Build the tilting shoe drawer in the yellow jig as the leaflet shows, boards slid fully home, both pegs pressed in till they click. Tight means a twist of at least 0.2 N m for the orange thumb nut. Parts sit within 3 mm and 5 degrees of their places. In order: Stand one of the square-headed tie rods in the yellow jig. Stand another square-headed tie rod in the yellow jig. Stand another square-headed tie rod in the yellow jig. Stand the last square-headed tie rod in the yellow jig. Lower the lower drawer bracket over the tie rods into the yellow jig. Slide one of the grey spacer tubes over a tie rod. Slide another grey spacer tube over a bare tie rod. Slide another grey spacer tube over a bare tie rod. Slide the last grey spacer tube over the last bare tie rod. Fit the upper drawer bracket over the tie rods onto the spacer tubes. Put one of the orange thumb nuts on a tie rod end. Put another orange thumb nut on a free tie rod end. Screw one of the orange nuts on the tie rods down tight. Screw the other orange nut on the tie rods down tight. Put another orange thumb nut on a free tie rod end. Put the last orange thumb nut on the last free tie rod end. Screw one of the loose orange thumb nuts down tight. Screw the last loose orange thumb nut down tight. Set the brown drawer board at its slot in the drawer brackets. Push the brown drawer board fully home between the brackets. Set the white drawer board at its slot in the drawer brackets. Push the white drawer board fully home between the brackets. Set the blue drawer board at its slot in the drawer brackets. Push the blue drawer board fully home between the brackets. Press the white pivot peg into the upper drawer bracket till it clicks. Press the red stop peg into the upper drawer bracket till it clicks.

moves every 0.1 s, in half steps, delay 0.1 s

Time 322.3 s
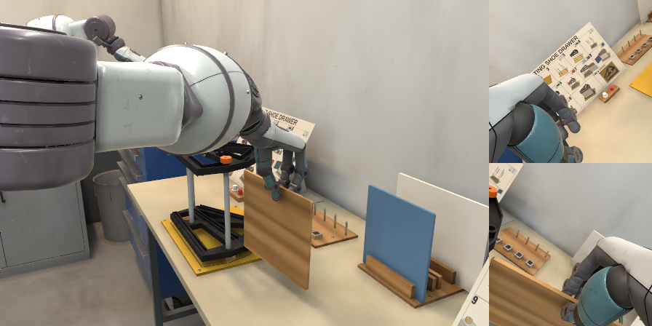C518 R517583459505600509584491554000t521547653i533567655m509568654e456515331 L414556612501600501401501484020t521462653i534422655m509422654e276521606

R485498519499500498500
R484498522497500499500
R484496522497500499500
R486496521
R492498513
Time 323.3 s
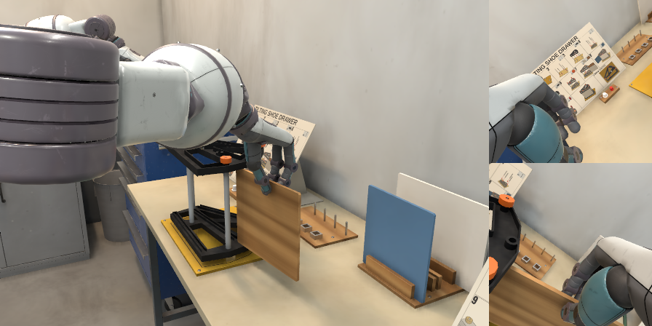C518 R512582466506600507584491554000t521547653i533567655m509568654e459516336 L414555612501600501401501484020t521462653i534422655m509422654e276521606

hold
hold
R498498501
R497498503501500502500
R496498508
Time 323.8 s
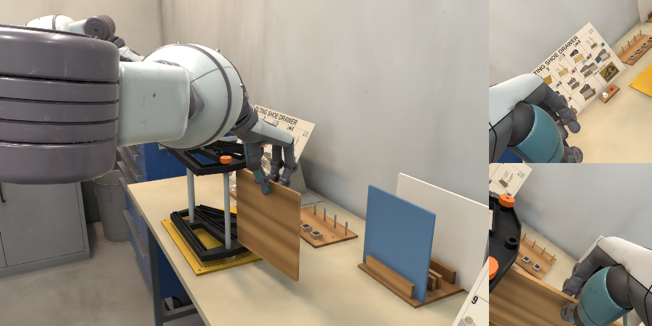C518 R512582466506600507584491554000t521547653i533567655m509568654e459516336 L414555612501600501401501484020t521462653i534422655m509422654e276521606

R495500510
R493500511
R493500511
R493498511
R493498511
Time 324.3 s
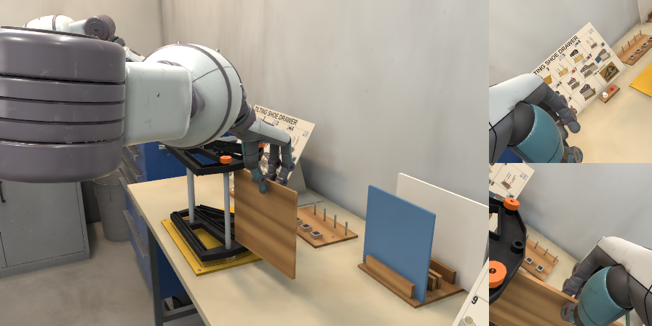C518 R511582469505600507584492554000t521547653i533567655m509568654e460516338 L414555612501600501401501484020t521462653i534422655m509422654e276521606

R491498511
R493498511
R494498508
hold
hold
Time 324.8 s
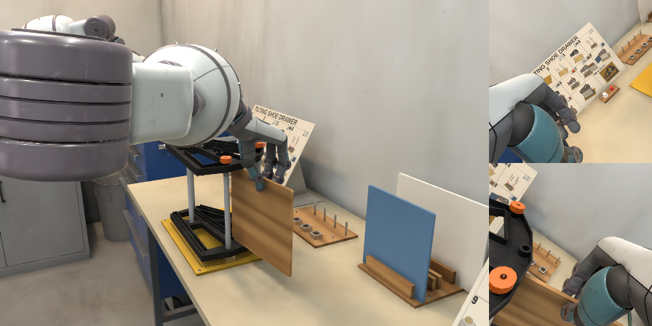C518 R509582471505600507584492554000t521547653i533567655m509568654e461517339 L414555612501600501401501484020t521462653i534422655m509422654e276521606

hold
hold
R498498501
R491498511
R482498524e510496518
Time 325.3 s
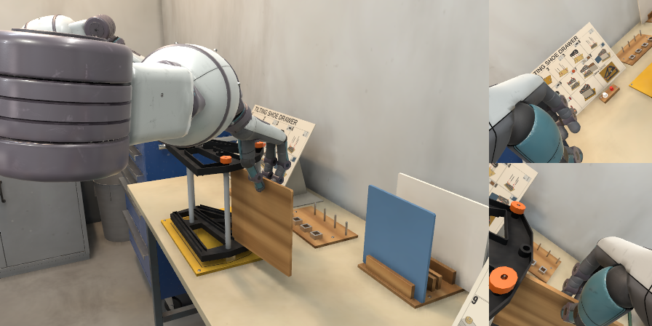C518 R509582471505600507584492554000t521547653i533567655m509568654e461517339 L414555612501600501401501484020t521462653i534422655m509422654e276521606

R476500537e515496529
R473498542
R475500539
R480498529t502516495i499491497m500494498
R488500516t501505498i500497499m500498499
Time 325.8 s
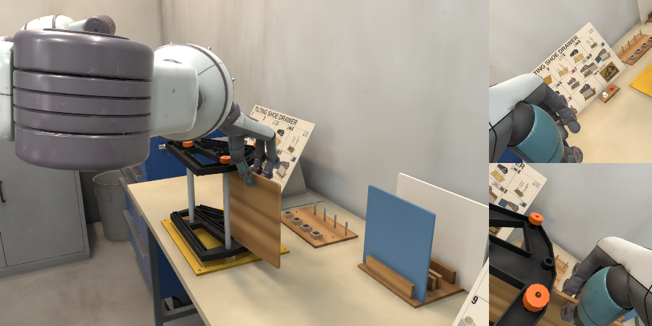C518 R503582480505600507584492554000t521547653i533567655m509568654e464517346 L414556612501600501401501484020t521462653i534422655m509422654e276521606

Rt500499500i499500500m499500500
Ri499501500m500501500
hold
Rt500500499i500501500m500501500
Rt500498499i500503499m500503499
Rt500493500i500510500m500508500
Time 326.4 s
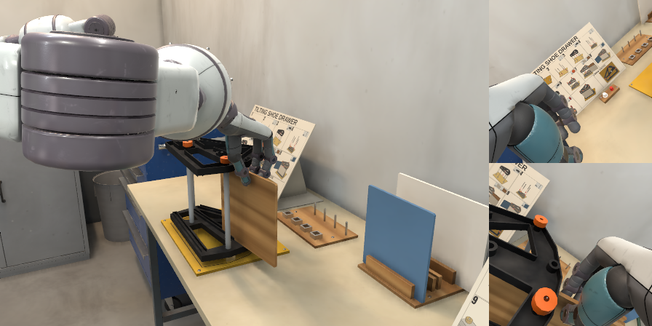C518 R502582481505600507584492554005t521544653i533569655m509570654e465517348 L414555612501600501401501484020t521462653i534422655m509422654e276521606

Rt501492500
Rt501496501i501506500
hold
Rm500501500
R501500497
R510500484
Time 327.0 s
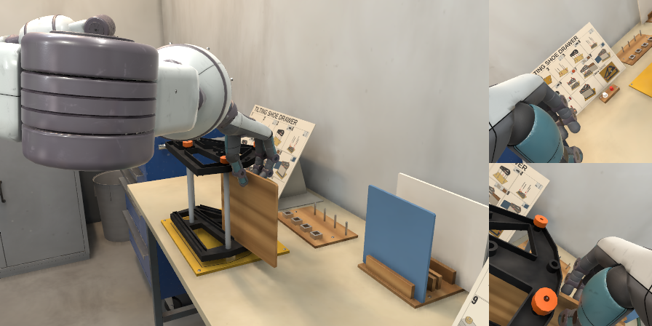C518 R502582481505600507584492554020t521538653i534578654m509578654e465517348 L414555612501600501401501484020t521462653i534422655m509422654e276521606

R520500471
R533500450e482490462
R542500434
R554498418
R559504412501500502500
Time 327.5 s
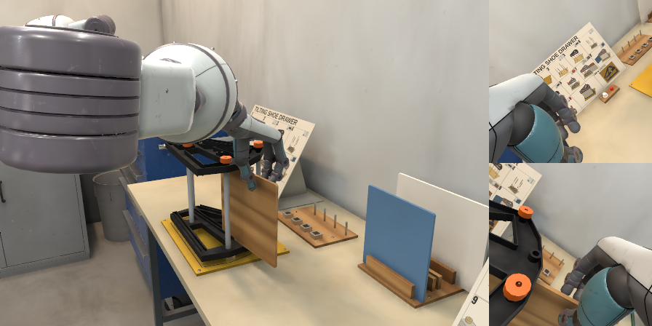C518 R508582472505600507584492554020t521538653i534578654m509578654e461516341 L414555612501600501401501484020t521462653i534422655m509422654e276521606

R558518419507494508500e466494446
R553534435516488516500
R539544463522484523500
R525552486523482526500
R516554503525480528500
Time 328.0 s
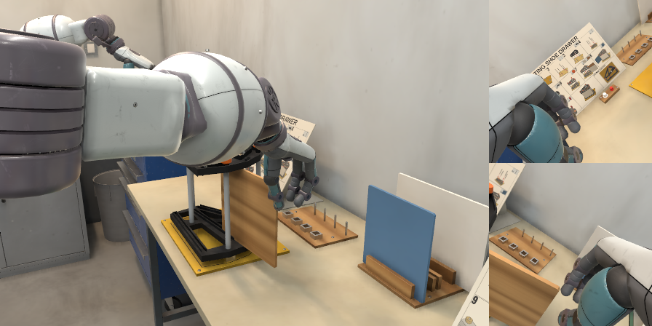C518 R520588456495599515581495559020t521538653i534578654m509578654e454516328 L414555611501600501401501484020t521462653i534422655m509422654e276521606

R516554505525480528500
R516552503525482528500
R514550504525482526500
R512548505522484524500
R508542506519486521500
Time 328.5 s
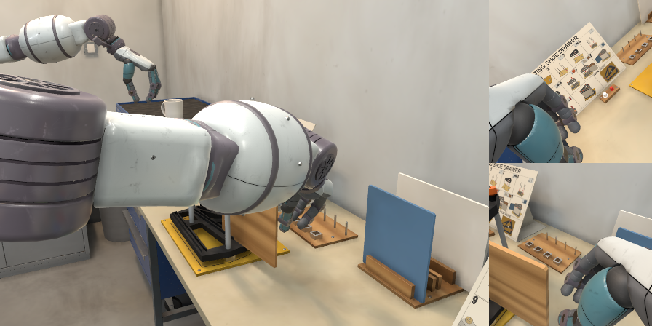C518 R523600457468589531570500571020t521538653i534578654m509578654e455527333 L414555612501600501401501484020t521462653i534422655m509422654e276521606

R497528518515490514500
R486518528509494508500
R475508541e507504517
R467502548e509494514
R458498561500500500500e512492517
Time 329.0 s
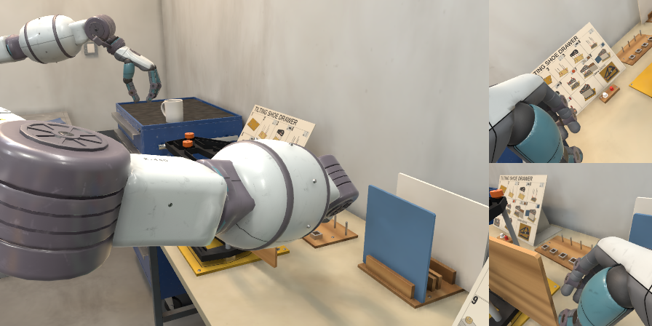C518 R521607462455581537564500576020t521538653i534578654m509578654e457536339 L415555612501600501401501484020t521462653i534422655m509422654e276521606

R451502572e513496521
R447500579e517494526
R445500580e518492530
R447498577e518492532
R451498572e517492534
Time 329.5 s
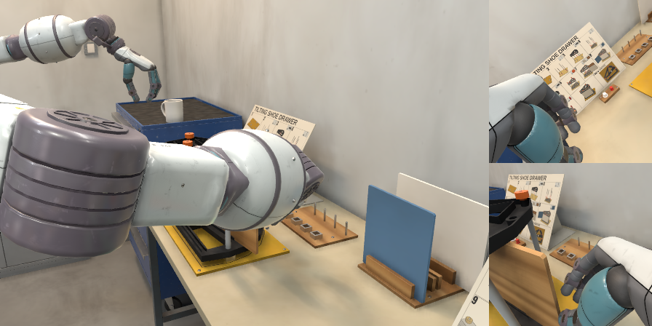C518 R509607480455581537564501577020t521538653i534578654m509578654e460535345 L414556612501600501401501484020t521462653i534422655m509422654e276521606

R462500558e515492529
R470500545e512494524
R480504529e507498517
R485498526e507496515
R488498521e506496513
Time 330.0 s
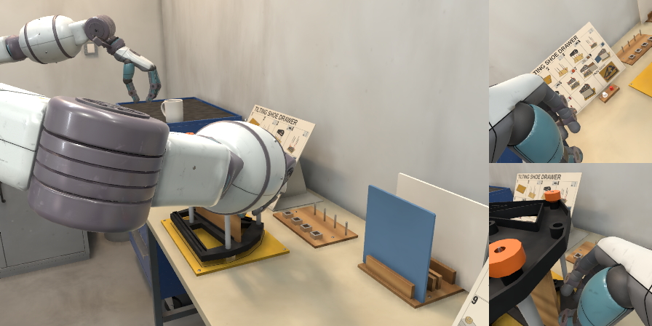C518 R500607493455581537564500577020t521538653i534578654m509578654e464533351 L414556612501600501401501484020t521462653i534422655m509422654e276521606

R486500517e505498511
R493498511e502498506
Re501500504
hold
hold
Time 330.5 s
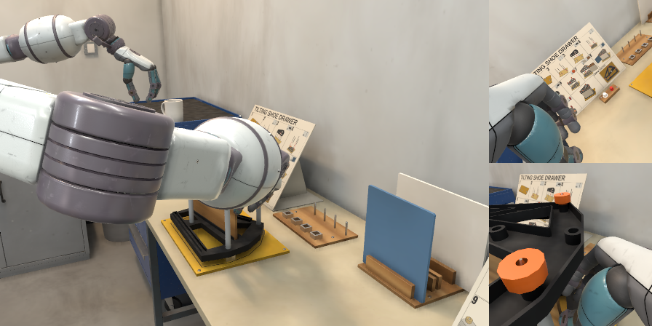C518 R498607496455581537564500577020t520537653i534578654m509578654e465532353 L414555612501600501401501484020t521462653i534422655m509422654e276521606

R508500487t502500499
R519500473
R536496455
R551486448499502498500t500500501e490500476
R571472453e496490487
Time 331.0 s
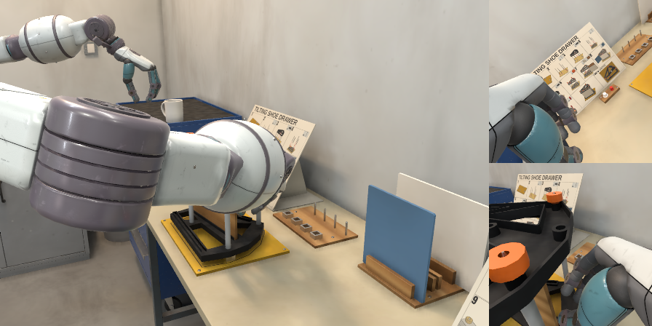C518 R501607492455581537564500577020t522538652i534578654m509578654e463533351 L414556612501600501401501484020t521462653i534422655m509422654e276521606

R585458465499502496500
R597446474496504495500
R599444475496506493500
R600444477496506493500
R599448475495506491500e517472526
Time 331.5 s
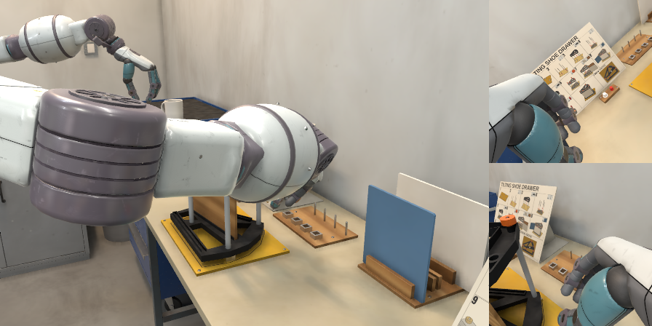C518 R522596483459583537567499575020t522538654i534578654m509578654e464530351 L414556612501600501401501484020t521462653i534422655m509422654e276521606

R602450477493510490500
R604452476491512486500
R602456478488514483500
R602458477487516479500e514462531
R602462478486520477500e514456531
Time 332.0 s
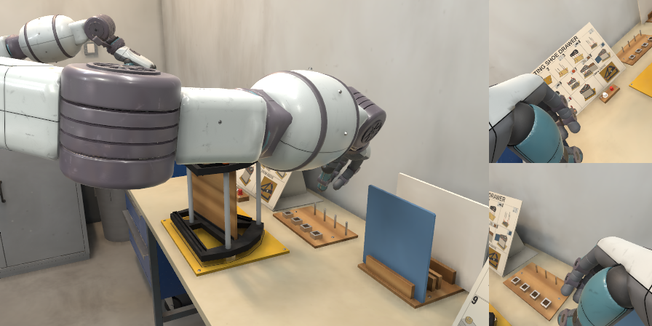C518 R546585478468588536571498570020t522538654i534578654m509578654e468524359 L414555612501600501401501484020t521462653i534422655m509422654e276521606

R604464478485522473500
R604470478483522472500
R605468480483522472500
R605468480483524472500
R605470480483524472500e514464557
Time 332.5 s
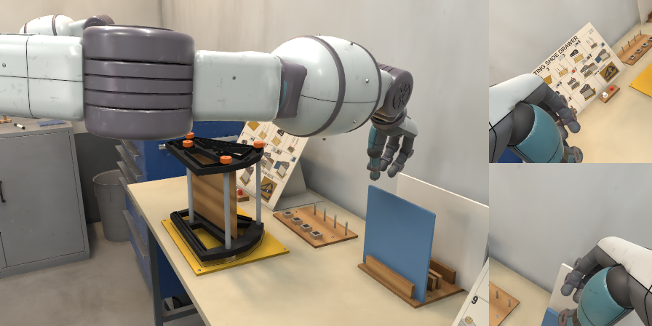C518 R576576472495596527582489557020t522538654i534578654m509578654e471515368 L414555612501600501401501484020t521462653i534422655m509422654e276521606

R603470480483522472500e512466563
R597474482483522472500
R583494491486518477500
R566518496491512484500
R544536501495506491500
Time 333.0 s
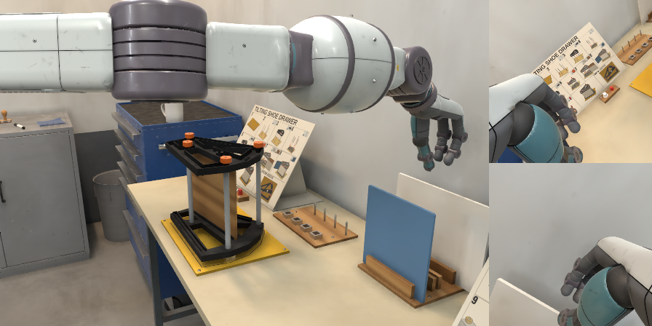C518 R601569467519597513587477543020t522538654i534578654m509578654e474509384 L414555612501600501401501484020t521462653i534422655m509422654e276521606

R526534504
R510522505
hold
hold
hold
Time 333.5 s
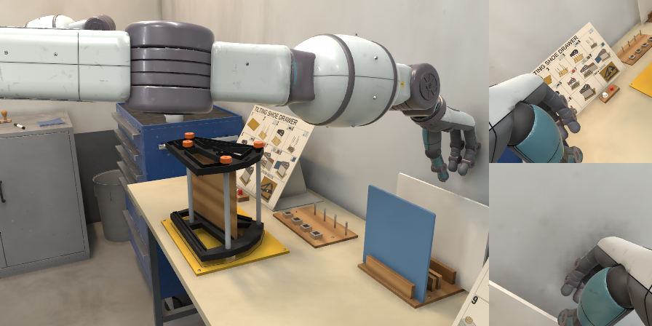C518 R608575467523597511587475541020t522538654i534578654m509578654e475515393 L415555612501600501401501484020t521462653i534422655m509422654e276521606

hold
hold
hold
R502502499
hold
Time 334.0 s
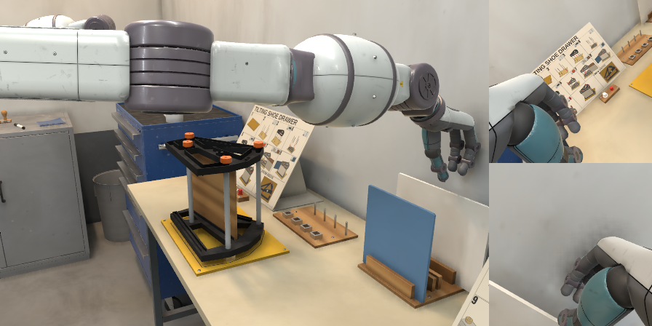C518 R608575467523597511587475541020t522538654i534578654m509578654e475515393 L414555612501600501401501484020t521462653i534422655m509422654e276521606

hold
hold
R500516500
R500532500t499502500i500499500m500499500
R500544500499502498500t500504499
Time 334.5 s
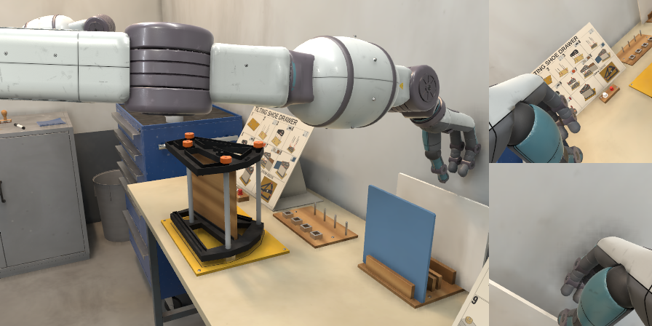C518 R608577467523597511587475541020t522538654i534578654m509578654e475515394 L414555612501600501401501484020t521462653i534422655m509422654e276521606

R502542499t500511497i499496499m500496499
R500538500t500501500i500499500m500499500
R499538498
R498534501t500495501
R500528500e500510513
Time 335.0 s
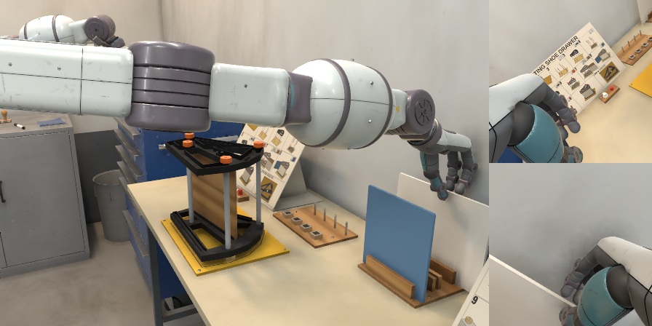C518 R608588467524597510588474541014t521541653i534576654m509576654e474521395 L414555612501600501401501484020t521462653i534422655m509422654e276521606

R501518502e499502511
Re500500506
hold
R499500498t500501500i500499500m500499500
Rt500504500i500496500m500496500
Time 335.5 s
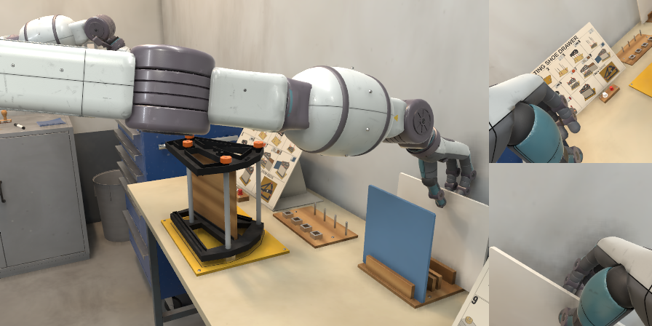C518 R608591467524597510588474541016t522540653i534576654m509576654e474522397 L414556612501600501401501484020t521462653i534422655m509422654e276521606

hold
Rt500504500i500495500m500495500
Rt500504500i500495500m500495500
Ri500495500m500495500
Rt500499500i500495500m500495500
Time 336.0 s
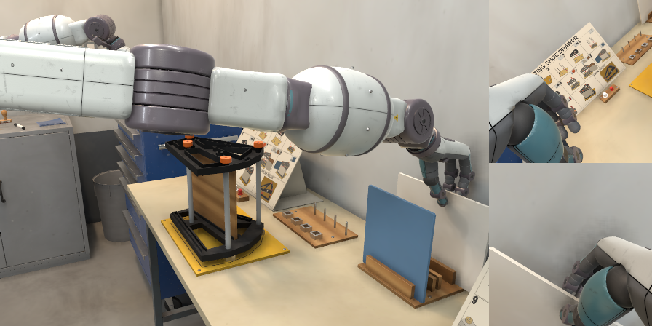C518 R608591467524597510588474541005t522545653i534570655m509570655e474522397 L414555612501600501401501484020t521462653i534422655m509422654e276521606

Rt500504499i499498499m500499499
Rt501513496i499496498m500496497
Rt502521493i498493497m499494496
Rt502521492i498491496m499492495
Rt502520493i498490496m499490496
hold
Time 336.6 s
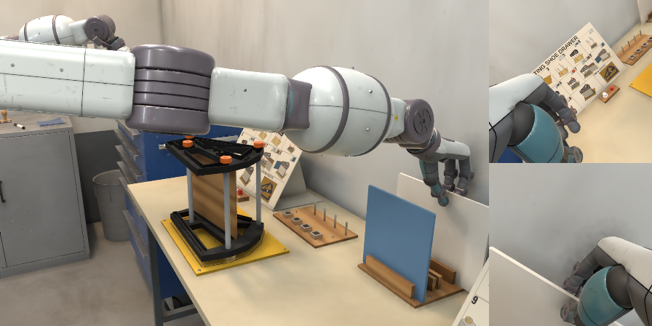C518 R608591467524597510588474541001t521547653i534568654m509568654e474522397 L414555612501600501401501484020t521462653i534422655m509422654e276521606

hold
hold
hold
R500496500
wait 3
R498482501
R498464501
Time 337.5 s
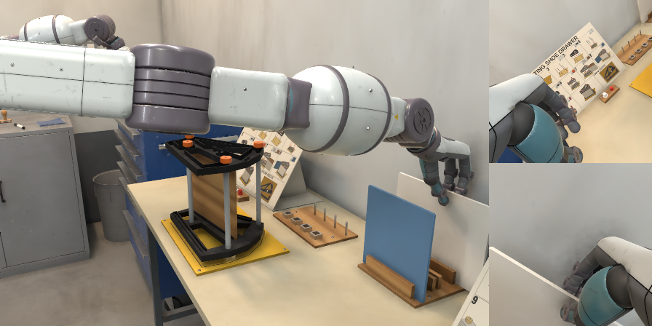C518 R608590467524597510588474541001t521547653i534568654m509568654e474522397 L414555612501600501401501484020t521462653i534422655m509422654e276521606

R500442500500500500500
R500432500
R498426501
R500420500
R500408500e501450489
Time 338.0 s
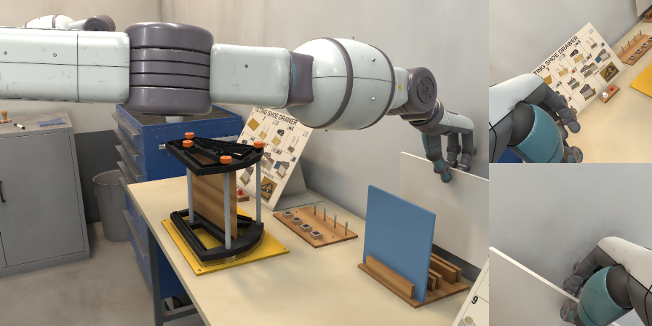C518 R608575467524597510588474541001t522547653i534568654m509568654e475515393 L414555612501600501401501484020t521462653i534422655m509422654e276521606

R500396500e502444493
R498386501e500442494
R496386501e497446499
R496382499e498446501
R491384499e496446493
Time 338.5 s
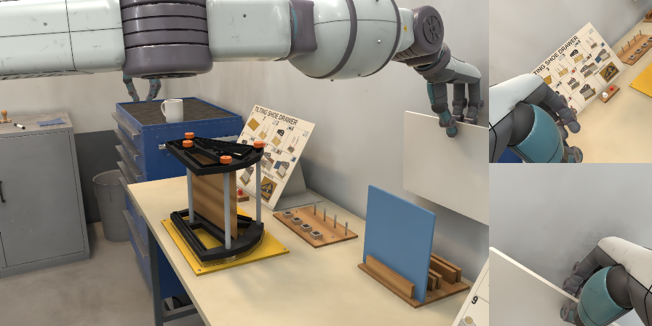C518 R608549467524597510588474541001t522547653i534568654m509568654e475502391 L414555612501600501401501484020t521462653i534422655m509422654e276521606

R465408490501500502500e491446452
R435436479
R408470468501500502500
R394500464501500504500
R391522465e467484382
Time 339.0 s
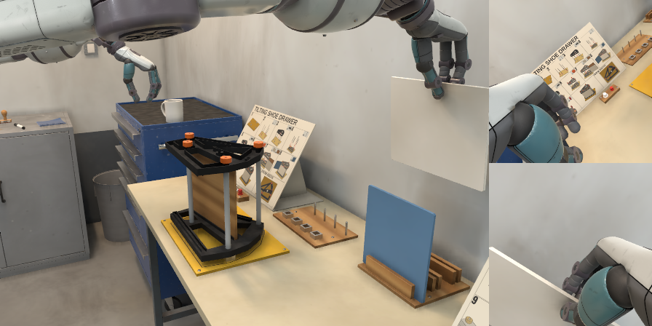C518 R594532463524597510588474541001t522547653i534568654m509568654e471490375 L414555612501600501401501484020t521462653i534422655m509422654e276521606

R392526469499498504500e464490392
R392530471499498504500e463496401
R392538471500500506500e463506409
R394540470e464510417
R395544472502498506500e463516422
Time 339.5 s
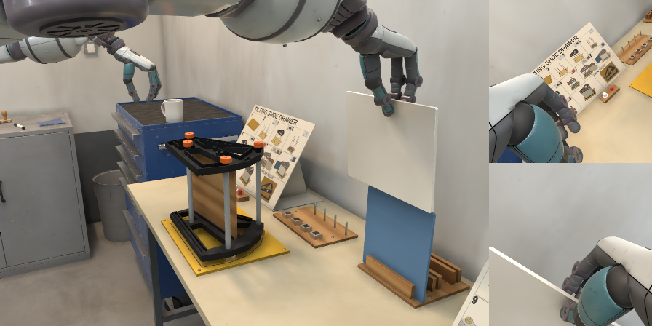C518 R567539455522597510588476540001t522547653i534568654m509568654e463488349 L414556612501600501401501484020t521462653i534422655m509422654e276521606

R397550472500498506500e466520431
R399556473e465522434
R400558475500500506500e467526441
R400558477e465526442
R400558475e464526444
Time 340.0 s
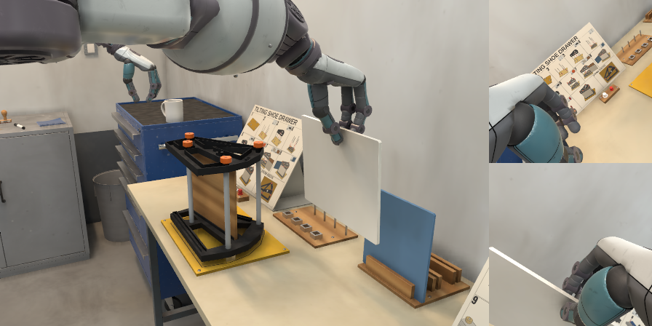C518 R542551447519598510589479541001t522547653i534568654m509568654e454493331 L414555612501600501401501484020t521462653i534422655m509422654e276521606

R402558474499500504500e465528450
R402556474e464526451
R402558474500500506500e465526454
R402558474e463526457
R402556476e464526459
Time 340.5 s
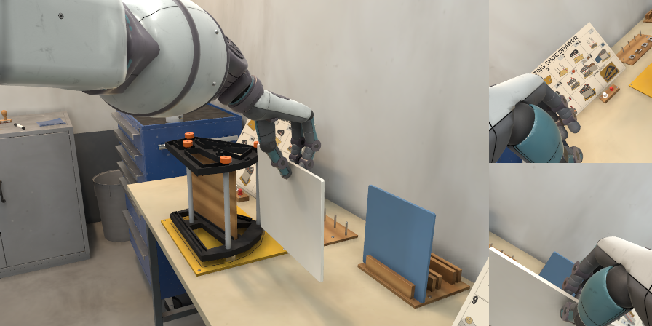C518 R518566441517598510589481540001t522547653i534568654m509568654e445500318 L414556612501600501401501484020t521462653i534422655m509422654e276521606

R405550477501498504500e463522461
R409554478e467522468
R426544490
R441542506499500504500
R462536518
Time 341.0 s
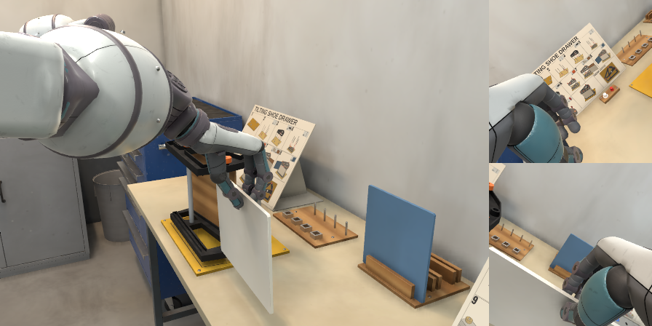C518 R496578436515598510589482541001t522547653i534568654m509568654e437505309 L414555611501600501401501484020t521462653i534422655m509422654e276521606

R480522523
R492512515
hold
R498498501
hold
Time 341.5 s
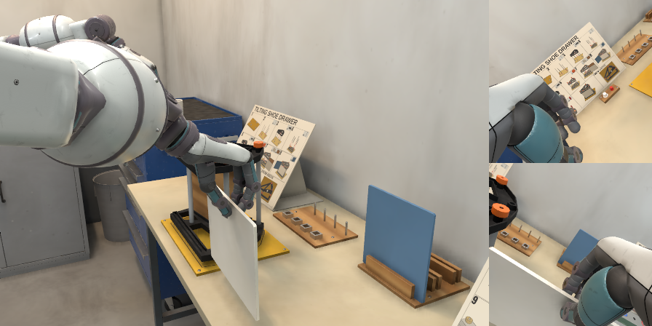C518 R492583439514599510590484541001t522547653i534568654m509567654e440507311 L415556612501600501401501484020t521462653i534422655m509422654e276521606

hold
R502500506499498503500
R500502513497496505500
R498502515497496505500
R497500516499498504500
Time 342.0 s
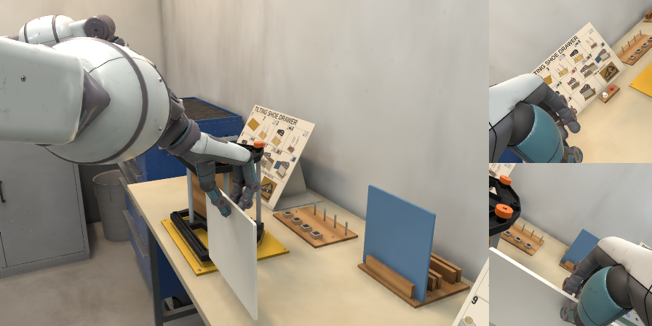C518 R491583441511599509589486543001t522547653i534568654m509568654e441506312 L414555612501600501401501484020t521462653i534422655m509422654e276521606

R494498514
R493498517
R493498517497500499500
R493496517
R495496510497500499500
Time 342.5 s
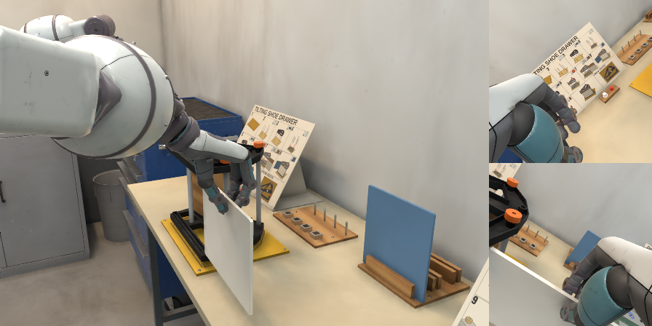C518 R490583445510599508589487543001t522547653i534568654m509567654e444506316 L414555612501600501401501484020t521462653i534422655m509422654e276521606

hold
hold
hold
R500498500
R499498503
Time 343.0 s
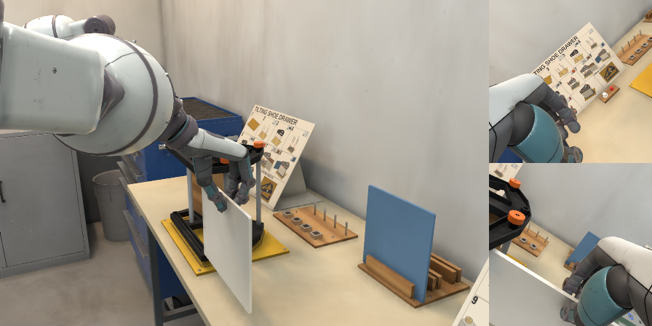C518 R489583445511599507589487543001t522547653i534568654m509567654e445506317 L414555612501600501401501484020t521462653i534422655m509422654e276521606

R496496508497500499500
R493496511
R493496511
R493498511
R495500510
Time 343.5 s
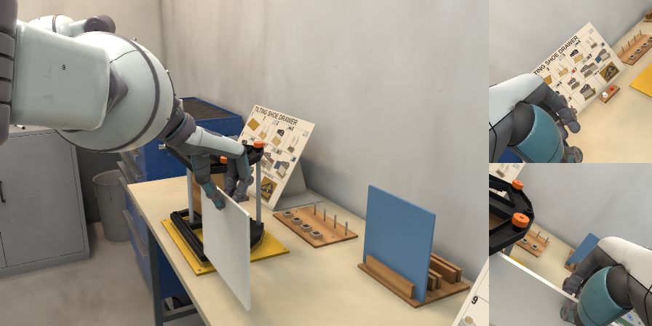C518 R488582447511599506589487543001t522547653i534568654m509567654e447505319 L414555612501600501401501484020t521462653i534422655m509422654e276521606

R495500512e509490510
R495500512
R495498512
R493498513
hold
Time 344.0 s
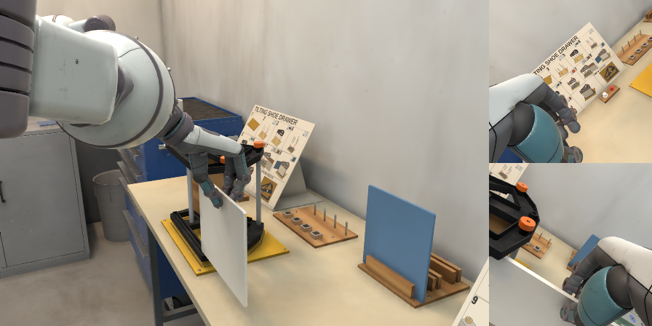C518 R487582450511599506589487543001t522547653i534568654m509567654e449504322 L414555612501600501401501484020t521462653i534422655m509422654e276521606

R497498505
hold
hold
hold
R493498513
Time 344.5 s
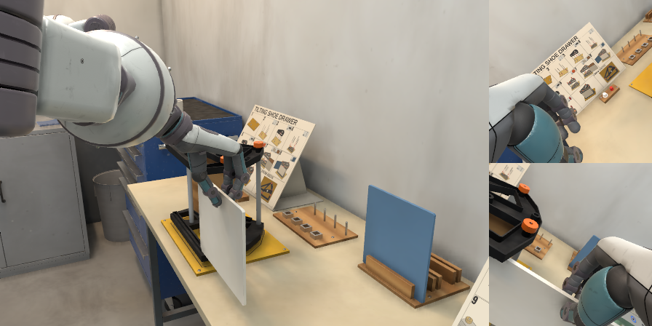C518 R487582451511599506589487544001t522547653i534568654m509567654e450504323 L414555612501600501401501484020t521462653i534422655m509422654e276521606

R487498527
R480498544
R477500553
R476500556e537496558
R477498553e535492558
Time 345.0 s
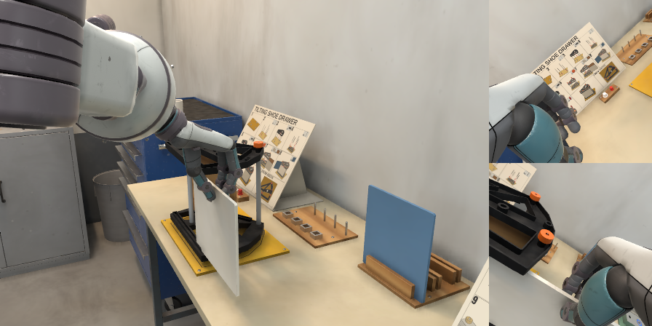C518 R482582460511599506589487544001t522547653i534568654m509567654e455504330 L414555612501600501401501484020t521462653i534422655m509422654e276521606

R482496543e528492548
R485500532t502516495i499494498m499494497
R493500517t501505498i500498499m500498499
Rt500499500i500501500m500501500
hold
